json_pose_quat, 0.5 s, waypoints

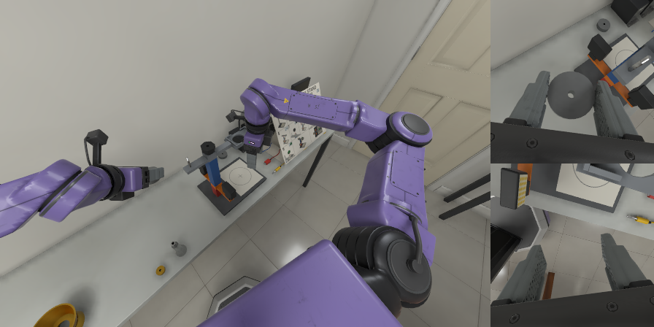R 440 -250 252, 1 0 -100, 66 -75 1, 65. L 494 64 298, 60 -39 -70, -51 -86 4, 52. Base. Camera 119 -37 658, 58 -31 -75, -48 -88 0
{"right": {"position": [0.440, -0.250, 0.252], "rotation": [0.002, 0.935, 0.356, 0.002], "gripper": 0.065}, "left": {"position": [0.494, 0.064, 0.298], "rotation": [0.118, 0.891, -0.239, 0.367], "gripper": 0.052}, "base": [0.000, 0.000, 0.000]}

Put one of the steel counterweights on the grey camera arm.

{"left": {"position": [0.428, 0.022, 0.341], "rotation": [0.145, 0.856, -0.347, 0.353], "gripper": 0.041}}
